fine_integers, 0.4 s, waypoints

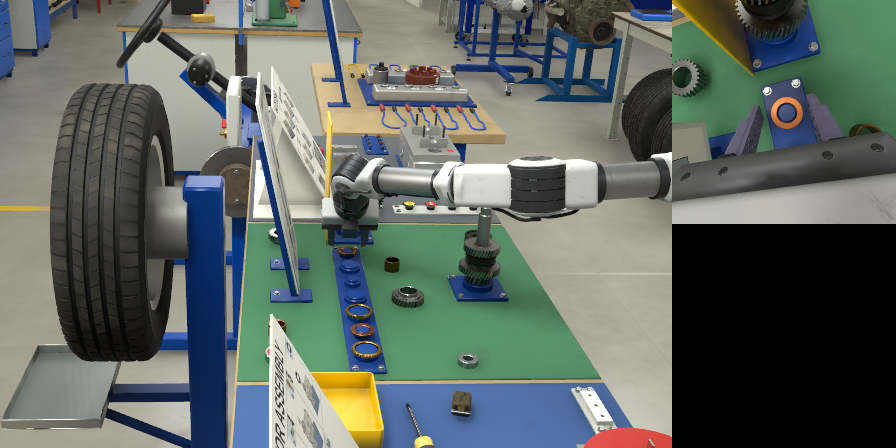R 860 -321 45, -3 -58 -82, -100 5 0, 54. Base. Camera 1024 1284 748, -8 -92 -38, -100 7 4
86021,-32079,4458,18204,-19067,5729,5366,0,0,0

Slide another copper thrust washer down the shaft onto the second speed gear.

86005,-32105,2786,18218,-19070,5744,5366,2,-1,0
